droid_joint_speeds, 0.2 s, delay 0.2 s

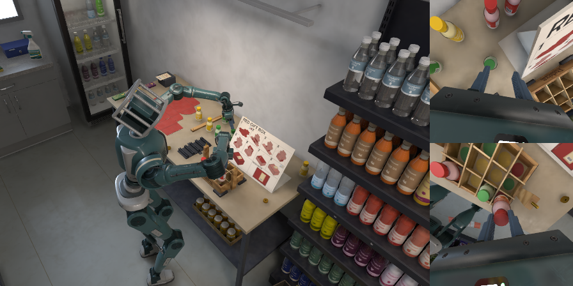R joints 120 35 -117 105 -69 76 -2, 439 -140 1039, 0 0 -100, 90 -44 0, 29. L joints 105 28 -112 60 -71 67 1, 650 202 1032, 25 -14 -96, -46 -89 1, 48. Torso joints 414. Base. Camera -105 -1332 2331, 29 70 -65, 93 -36 3

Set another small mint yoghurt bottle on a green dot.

[0.00, 0.00, 0.00, 0.00, 0.00, 0.00, 0.00, 0.76, -0.06, -0.06, -0.01, -0.13, 0.00, 0.01, -0.05, 0.56, 0.000, 0.000, 0.000, 0.00]
